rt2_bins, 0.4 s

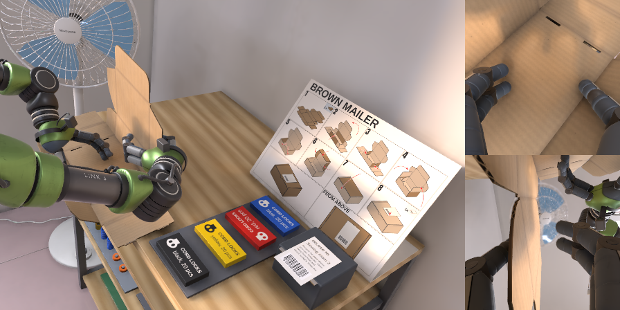R 560 -38 918, 13 98 -16, -99 12 -5, 36, tips 0 -29 146, 12 24 146, -12 24 146. L 489 61 803, 52 -59 -62, -83 -51 -21, 83, tips 0 53 145, 12 -48 147, -12 -46 146. Base. Camera 146 -711 1433, 61 57 -56, 74 -65 15

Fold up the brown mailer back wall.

0 97 132 109 121 76 130 168 128 128 128 128 128 128 128 128 128 129 128 127 125 138 127 117 128 126 128 128 128 128 128 127 128 128 128 128
